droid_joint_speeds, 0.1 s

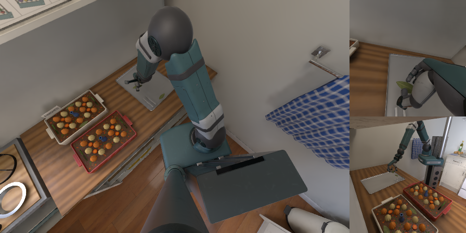R joints -29 32 119 -8 34, 522 289 125, -8 34 -94, 100 3 -7, 14, tips 17 21 107, 18 57 108, 6 44 69. Torso joints 644. Base. Camera -6 159 790, 35 -9 -93, -25 -97 0

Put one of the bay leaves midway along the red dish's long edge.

[-0.41, 0.05, -0.19, 0.29, 0.15, 0.87, 0.000, 0.000, 0.000, 0.000, 0.000, 0.000, 0.000, 0.000, 0.000, 0.000, 0.000, 0.000, 0.00]
